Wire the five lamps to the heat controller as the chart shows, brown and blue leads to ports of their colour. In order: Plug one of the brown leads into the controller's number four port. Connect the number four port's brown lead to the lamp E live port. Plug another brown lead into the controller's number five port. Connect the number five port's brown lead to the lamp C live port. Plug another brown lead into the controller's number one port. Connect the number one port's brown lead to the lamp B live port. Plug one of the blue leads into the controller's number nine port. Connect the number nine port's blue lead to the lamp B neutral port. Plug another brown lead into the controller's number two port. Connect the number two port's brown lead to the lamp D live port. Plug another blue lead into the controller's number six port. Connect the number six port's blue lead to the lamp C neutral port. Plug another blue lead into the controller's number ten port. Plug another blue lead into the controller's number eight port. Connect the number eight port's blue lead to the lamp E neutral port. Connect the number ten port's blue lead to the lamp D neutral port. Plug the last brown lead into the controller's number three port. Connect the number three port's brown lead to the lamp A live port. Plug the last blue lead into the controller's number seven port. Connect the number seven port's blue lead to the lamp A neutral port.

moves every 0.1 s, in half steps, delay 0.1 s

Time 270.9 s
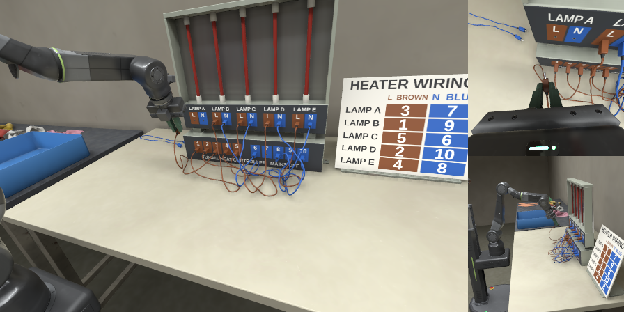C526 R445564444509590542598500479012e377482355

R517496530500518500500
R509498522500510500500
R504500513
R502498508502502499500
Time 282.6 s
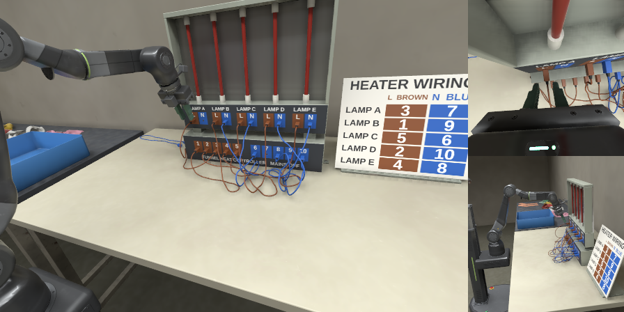C526 R450558458517592535590500457027e382487368

R461504539502556499500
R459522562502568499500
R459540571500574500500
R461548570502576499500
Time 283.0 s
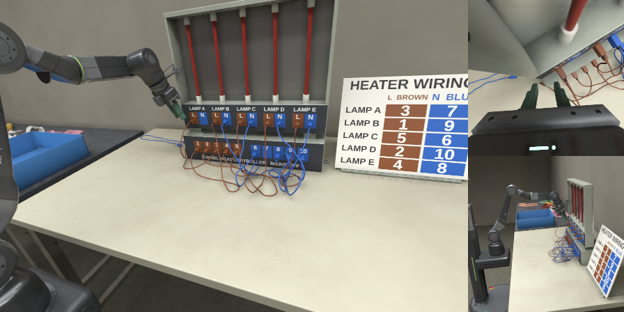C526 R441561468531592525562500422032e377489374

R462552569501576497500
R461552567501576497500
R462552569502574499500
R464550568502570499500
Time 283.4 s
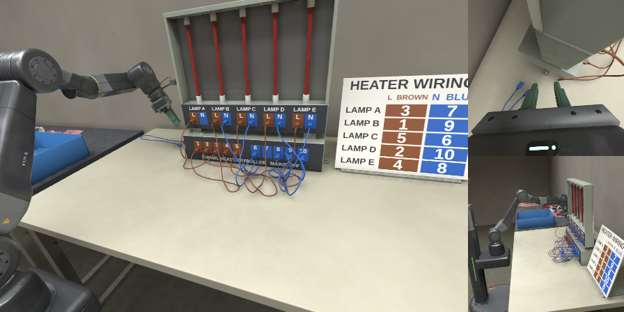C526 R433572484541591503508499400032e374502395

R465548561501560497500
R465546552501546497500
R474540537502532499500
R481534525500518500500
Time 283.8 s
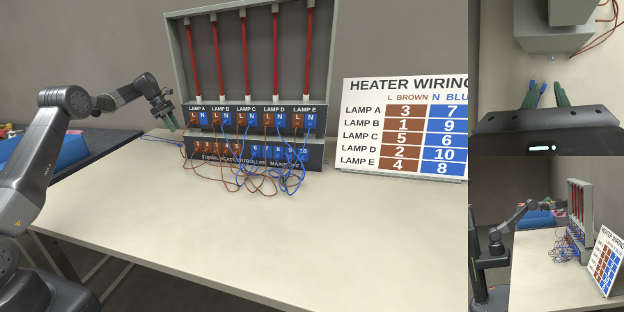C526 R425583497540591486467500406032e372526417

R489524514500508500500
R493516508500504500500
R495508503
R496504502
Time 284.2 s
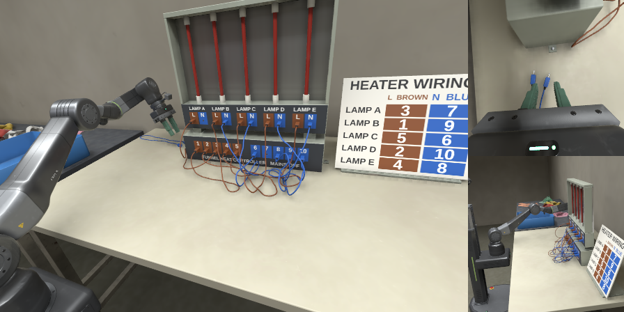C526 R422589501539591483461500408032e372538423

hold
hold
R501500497
hold
R501498497502502499500
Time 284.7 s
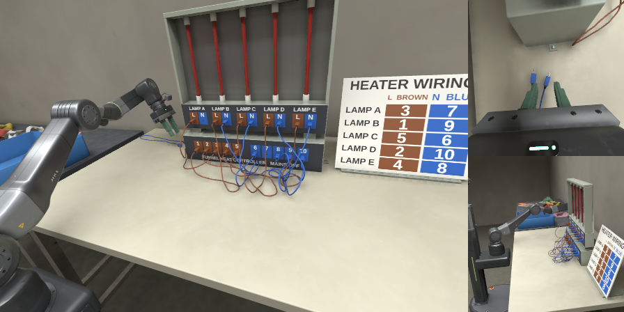C526 R422589501539591483461500408032e372538423

hold
R499498498
R499500498
R501510497
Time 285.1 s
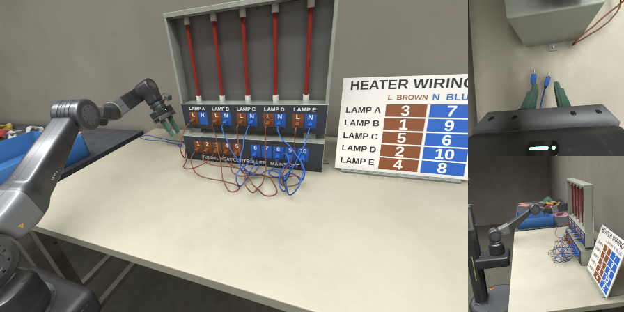C526 R422589501539591483460500408032e371538423

R504522494501498502500
R507536492
R510544493500498500500
R509542496
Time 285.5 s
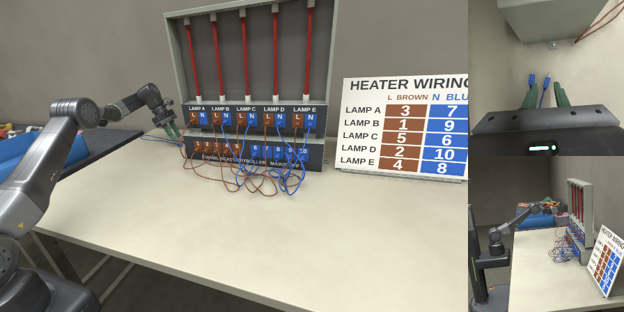C526 R423595500539591484461500408032e372537423

R506532495
R505522496
R505512496
hold
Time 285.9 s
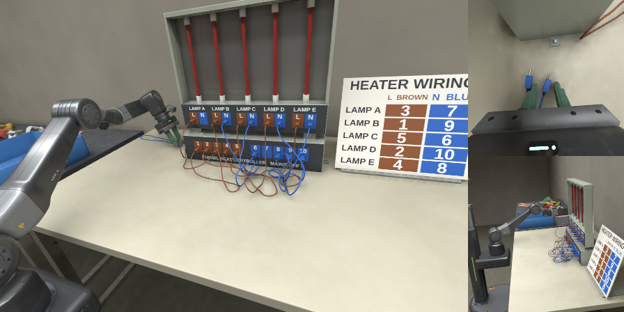C526 R425603500539591484461500408032e373537423

hold
R499498498500500500468
hold
hold
hold
